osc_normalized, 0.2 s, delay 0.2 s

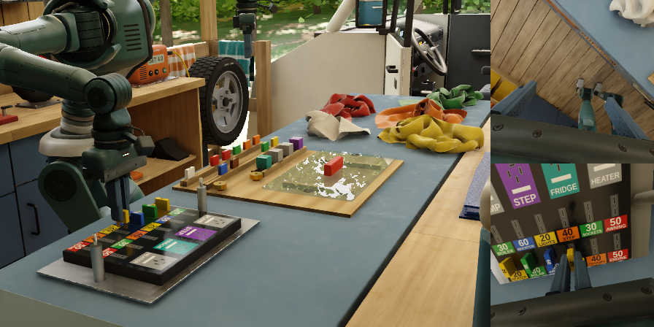R 207 -623 65, 0 0 -100, -45 -89 0, 8. L 411 325 234, 0 0 -100, 0 -100 0, 110. Base. Camera 468 -1590 435, -4 96 -29, 100 3 -3

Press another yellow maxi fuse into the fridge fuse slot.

[-0.002, 0.002, -0.050, 0.001, 0.007, -0.001, 1.00, 0.000, 0.000, 0.000, 0.000, 0.000, 0.000, -1.00, 0.000, 0.000, 0.000]
